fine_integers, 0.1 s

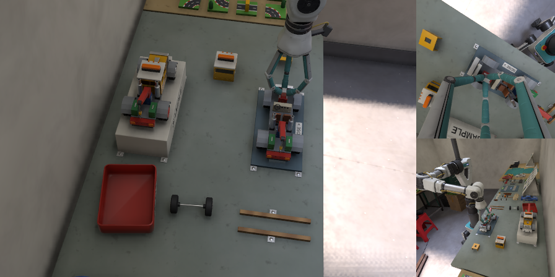R 514 -353 81, 0 0 -100, -26 97 0, 7, tips 0 -9 198, 10 5 199, -9 5 199. Camera 372 553 1016, 22 -58 -79, -92 -39 3
51444,-35317,8118,4144,-31121,23,737,0,-884,19818,966,534,19873,-929,461,19884

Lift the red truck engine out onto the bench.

51466,-35334,8507,4133,-31120,22,1968,0,985,19071,-1635,-901,18637,1721,-941,18589
